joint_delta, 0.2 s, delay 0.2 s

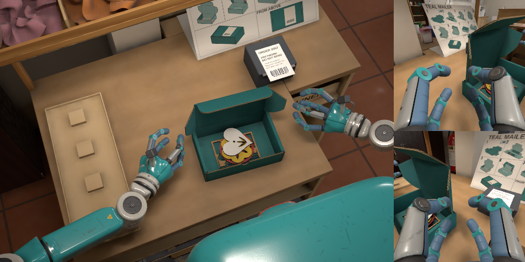R joints 38 80 -71 138 136 32 66, 419 -196 145, 76 62 -18, 34 -63 -70, 40, tips 0 -27 123, 27 0 123, 0 27 123, -27 0 123. L joints 45 71 -74 134 -35 -31 -122, 435 145 145, 71 -68 -18, -40 -60 70, 40, tips 0 27 123, 27 0 123, 0 -27 123, -27 0 123. Torso joints 466. Base. Camera -56 225 1168, 43 -13 -89, -33 -94 -2

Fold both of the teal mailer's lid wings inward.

R534464484486579576443501t500500500i500500500m500501500r500500500 L525463489481550422471501t500500500i500500500m500500500r499500500
